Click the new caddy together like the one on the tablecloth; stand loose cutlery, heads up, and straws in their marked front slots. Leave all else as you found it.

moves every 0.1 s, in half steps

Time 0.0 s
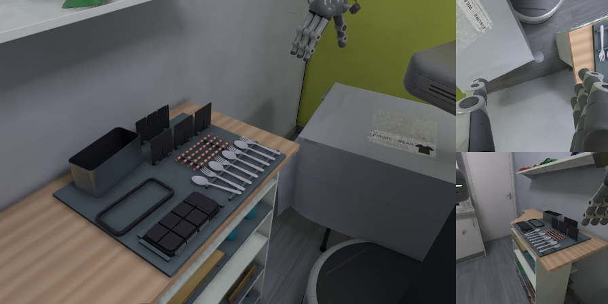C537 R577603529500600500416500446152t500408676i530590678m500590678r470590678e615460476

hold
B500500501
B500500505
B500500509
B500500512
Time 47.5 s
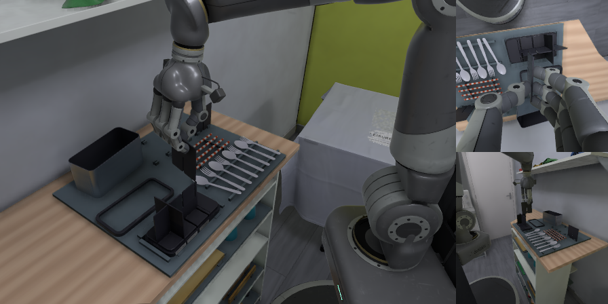C537 R475610406487599493433486427000t500488675i530508677m500508678r470508677e573523373

R489522444496472492500
R493520468
R497514487498496499500
hold
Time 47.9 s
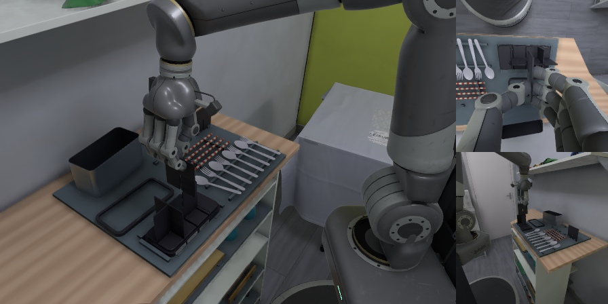C537 R473615398492599490442488419000t500488675i530508677m500508678r470508677e570524373

hold
hold
hold
R500502500
R502506501
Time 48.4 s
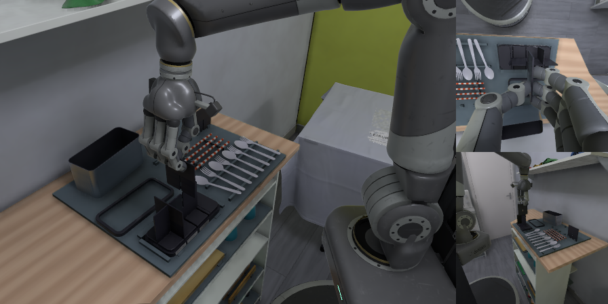C537 R473615398492599490442487419000t500488675i530508677m500508678r470508677e570524373

R502512501
R502516501
R500526500
R500534500
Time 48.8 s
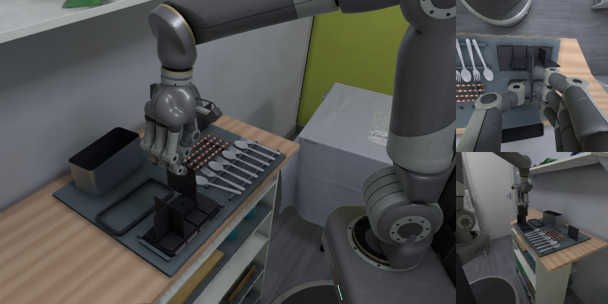C537 R473619398492599490442487419000t500488675i530508677m500508678r470508677e569524373

R500538500
R500540500
R500538500
R500534500m500486494r500489496
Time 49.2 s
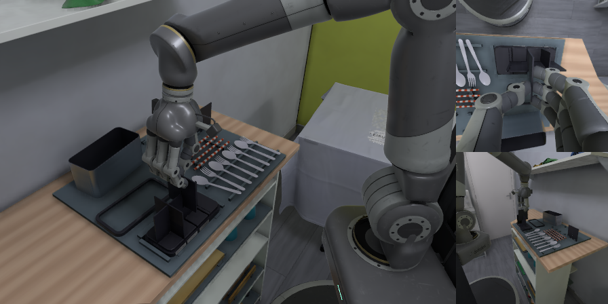C537 R473628398492599490442488419000t500488675i530508677m500508678r470508677e566524373

R500536500
R501540498
R500538500
R502532501
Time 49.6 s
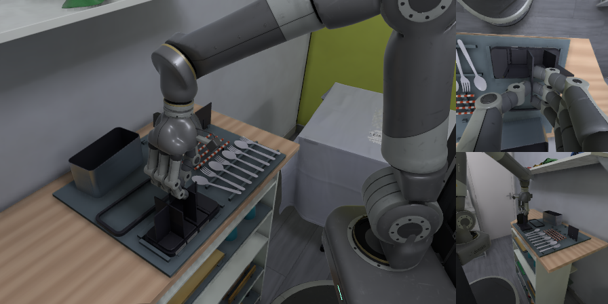C537 R473636398492599490442487419000t500488675i530508677m500508678r470507678e562525374

R502526501
R501522498
R500522500
R500518500
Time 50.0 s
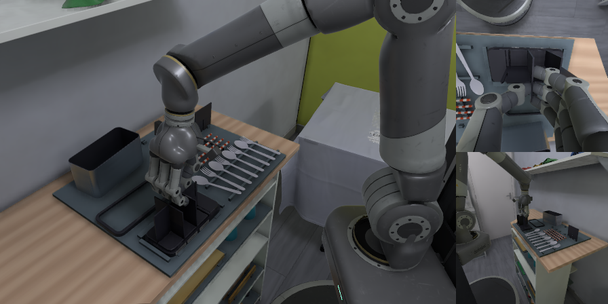C537 R473640398492599490442487419000t500488675i530508677m500508678r470507678e561525374

Ri500490497
R502512501i500489496m500487495r500488495
R503508500
R501504498
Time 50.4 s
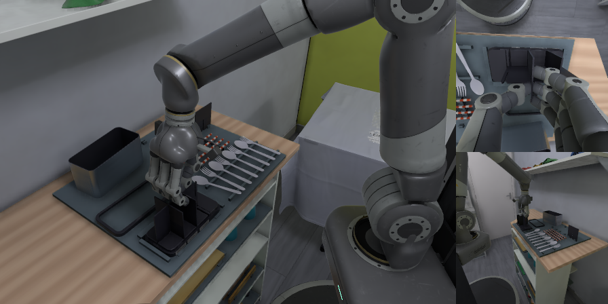C537 R473640398492599490442487419000t500488675i530508677m500508678r470507678e561525374

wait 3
R502504501t500511496i500494498m500493498r500494498
R502502501t500501500i500499500m500499500r500499500
Rt500499500i500501500m500501500r500501500
R500500500t500497500i500503500m500503500r500503500
R501492498t500497499i500504499m500504499r500504499
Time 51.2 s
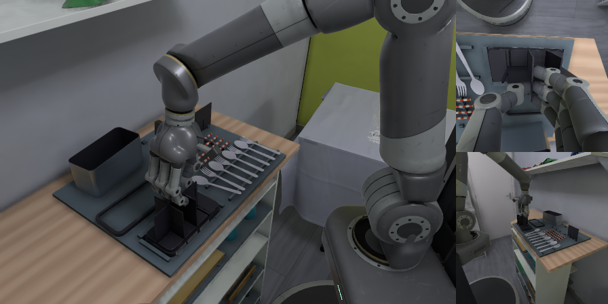C537 R473640398492599490442487419001t500486676i530510678m500510679r470509678e561525374

R500476500t500492500i500510500m500510500r500510500
R500456503t500485500i500515500m500515500r500516500
R501446508500502500500t500489500r500513500
R503454528500512500500t500493500
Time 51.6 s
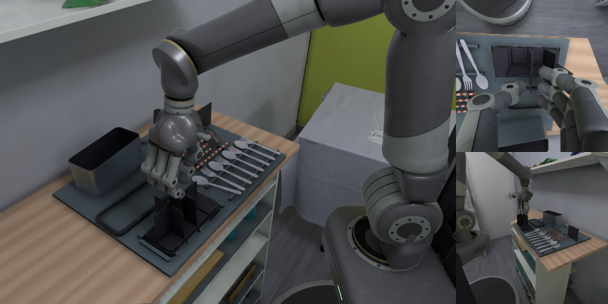C537 R474631399492599490442487420024t500475675i530522678m500523678r470522678e565525373

R506472552499522502500t500497500r500503500
R508490577499532502500
R511500593499542502500
R512506601500544500500
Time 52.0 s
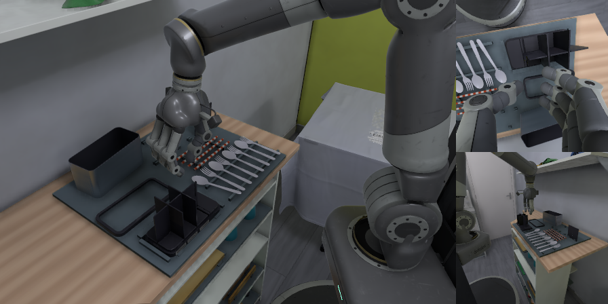C537 R475628415489599492424486436030t500472675i530525678m500526678r470525678e564525376

R512508604502544501500
R511508603500544503500
R512508601500544503500
R512508601502544501500
